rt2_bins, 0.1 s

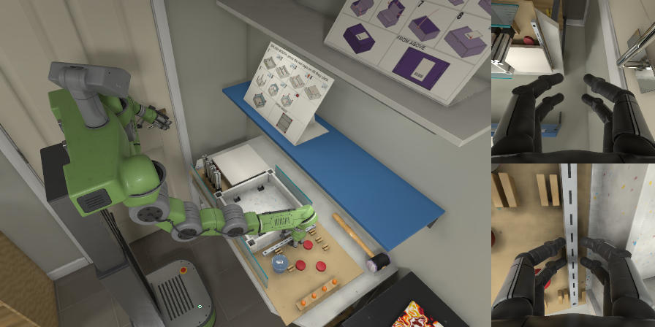R 605 -283 30, 0 23 -97, 0 97 23, 21, tips 18 -18 147, 18 19 146, -18 19 146, -18 -18 147. L 337 518 289, 69 2 -72, -3 100 0, 30, tips 18 23 147, 18 -23 147, -18 -23 147, -18 23 147. Base. Camera 52 -807 1240, 36 61 -70, 86 -51 0

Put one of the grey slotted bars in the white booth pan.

0 128 128 127 128 128 128 227 128 128 128 128 128 128 128 128 128 128 129 128 128 128 128 128 128 128 195 128 128 128 128 128 128 128 128 128 128 128 128 128 128 128
